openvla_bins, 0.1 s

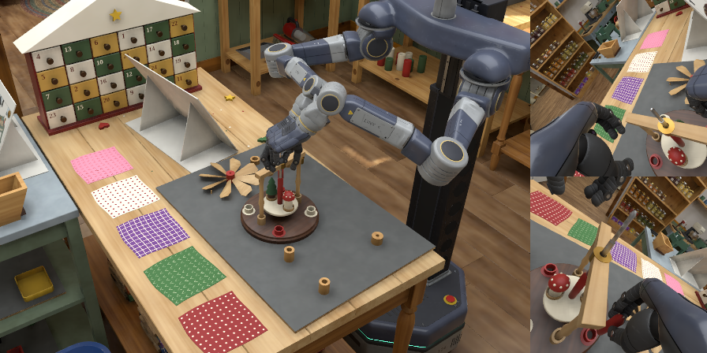R 46 -42 1766, -1 81 58, -93 20 -30, 7, tips 14 34 124, 24 57 126, 6 56 125, -10 43 56, -22 42 51. L 46 -29 1573, 0 80 60, 100 0 -1, 36, tips 15 -21 125, 23 -72 125, 6 -72 125, -10 -40 66, -22 -39 59. Base. Camera 1166, 0 -80 -60

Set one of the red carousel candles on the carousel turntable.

128 133 133 125 127 128 0 128 128 128 128 128 128 128 128 128 128 128 128 128 128 128 128 128 128 128 128 128 96 128 128 128 128 128 128 128 128 128 128 128 128 128 128 128 128 128 128
